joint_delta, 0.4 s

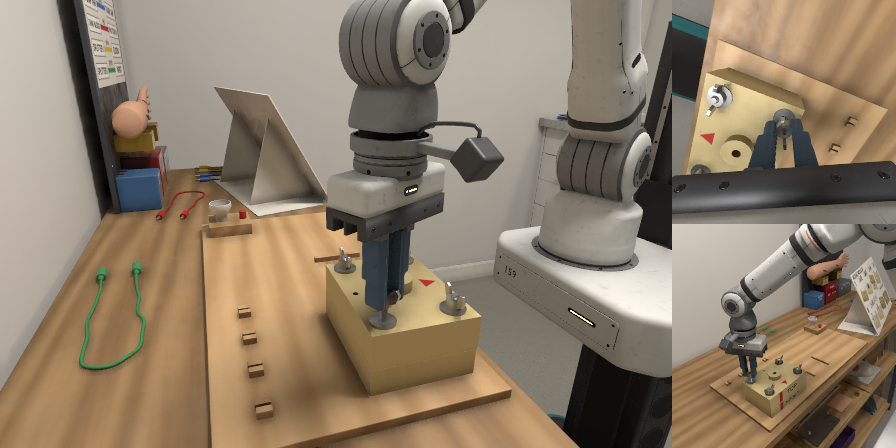R joints -21 22 105 0 53 86, 530 185 120, 0 0 -100, 90 43 0, 16. Torso joints 467. Camera 692 520 328, -30 -89 -35, -95 32 0

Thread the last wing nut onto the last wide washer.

R500505503500492500492
